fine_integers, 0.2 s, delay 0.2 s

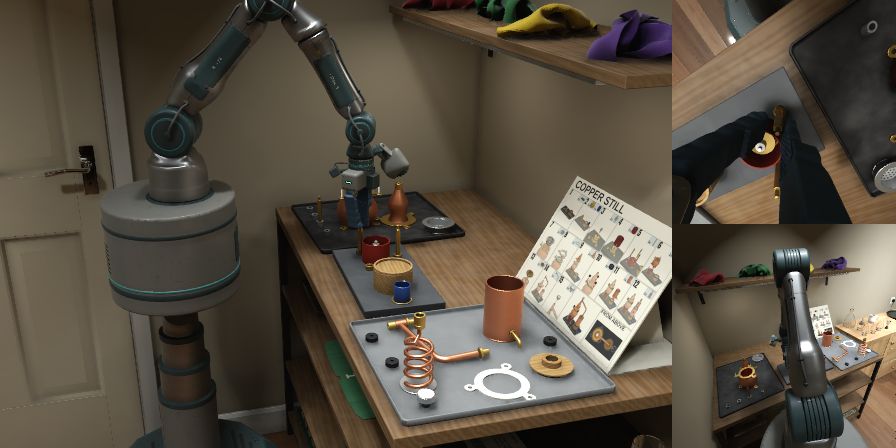R 479 -142 109, 1 1 -100, 75 67 1, 21. Base. Camera -51 -1941 825, 23 90 -36, 97 -25 -2
47856,-14152,10901,12825,28634,123,2148,0,0,0

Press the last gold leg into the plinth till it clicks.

47362,-10665,16210,13493,28279,-161,2648,1,3,2
